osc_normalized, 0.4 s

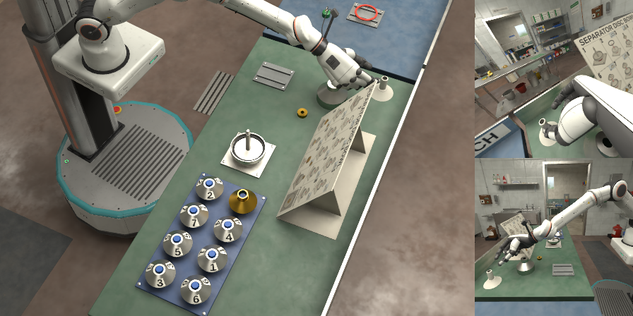R 907 393 119, 51 62 -60, 77 -64 0, 26, tips 21 34 177, 22 99 178, 9 62 105, -14 57 94, -30 55 84. Base. Camera 1323 -981 1671, -32 45 -83, 83 55 -2

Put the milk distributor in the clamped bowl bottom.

[0.002, 0.005, -0.016, 0.006, 0.004, 0.005, 0.62, 0.000, 0.000, 0.000, 0.000, 0.000, 0.000, 0.000, 0.000, 0.000, 0.000, 0.000, 0.000, 0.000, 0.000, 0.000, 0.000, 0.000, 0.000]
